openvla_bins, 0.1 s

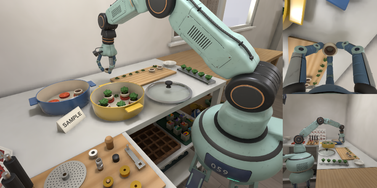R -189 -140 870, -12 82 56, -47 -54 69, 39, tips 0 -27 146, 24 14 147, -24 14 146. Base. Camera 395, -4 -87 -48

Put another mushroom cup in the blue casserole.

112 133 120 130 127 132 44 128 128 128 128 128 128 128 128 128 128 128 128
